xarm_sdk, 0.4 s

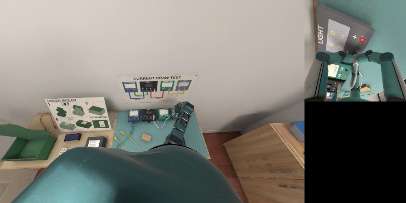R 552 76 51, -12 8 -99, -90 -43 7, 7, tips 0 -11 136, 11 6 137, -9 5 136. Base. Head 31 54. Camera 94 38 847, 50 30 -81, 52 -85 0
arm.set_servo_cartesian([552.2, 76.1, 51.2, 176.0, 7.2, -64.9])
arm.set_gripper_position(38)
arm.move_thumb(0.0, -11.5, 135.8)
arm.move_index(10.7, 6.2, 137.1)
arm.move_middle(-9.4, 5.4, 136.0)
base.move(0.0, 0.0, 0.0)
head.move(31.5, 54.4)

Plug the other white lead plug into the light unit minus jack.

arm.set_servo_cartesian([548.3, 77.1, 37.8, 175.7, 7.6, -65.0])
arm.set_gripper_position(44)
arm.move_thumb(0.0, 5.6, 122.3)
arm.move_index(-14.3, -7.8, 112.9)
arm.move_middle(12.5, -7.5, 113.8)
base.move(0.1, 0.0, 0.0)
head.move(31.4, 54.4)
